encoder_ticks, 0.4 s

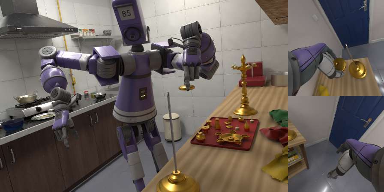R joints 78 134 -105 136 35 -18 80, 202 -456 172, 14 21 -97, 82 -57 0, 52, tips 15 1 124, 15 93 125, 7 43 75, -10 40 66. L joints 91 8 -47 86 56 -92 24, 531 -71 367, -6 -8 -100, -79 61 0, 33, tips 19 -14 125, 18 -78 125, 7 -45 63, -10 -43 55. Torso joints 501. Base. Camera 1151 -591 505, -86 46 -19, 49 86 -12
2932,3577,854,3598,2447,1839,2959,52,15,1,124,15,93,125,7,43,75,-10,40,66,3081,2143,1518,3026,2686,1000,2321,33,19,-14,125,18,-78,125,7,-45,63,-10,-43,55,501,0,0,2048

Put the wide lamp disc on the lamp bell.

2933,3578,853,3600,2446,1838,2959,52,15,1,125,15,93,125,7,43,75,-10,40,66,3197,2023,1459,2795,2696,1081,2311,18,22,-52,114,19,-41,114,7,-45,63,-10,-43,55,501,0,0,2048
